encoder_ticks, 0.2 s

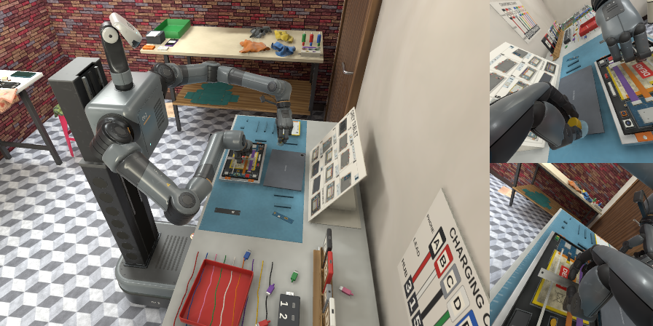R joints 51 33 -69 115 53 -55 9, 429 128 48, 0 5 -100, 20 98 5, 2, tips 17 33 108, 25 58 109, 6 44 71, -13 41 63. L joints 42 65 -39 91 104 -67 -48, 592 258 81, -3 -3 -100, -32 95 -2, 14, tips 17 -29 124, 25 -60 126, 6 -59 125, -14 -43 56. Torso joints 621. Base. Camera 603 -930 950, -11 75 -65, 99 14 -1
2630,2424,1262,3357,2656,1426,2155,2,17,33,108,25,58,109,6,44,71,-13,41,63,2525,2790,1605,3085,3235,1285,1498,14,17,-29,124,25,-60,126,6,-59,125,-14,-43,56,621,0,0,2048

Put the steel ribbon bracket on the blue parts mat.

2588,2534,1285,3442,2688,1438,2117,0,18,37,106,25,54,107,6,44,72,-13,41,63,2522,2793,1606,3089,3236,1286,1499,0,22,-63,110,23,-37,116,6,-45,118,-14,-43,56,621,0,0,2048
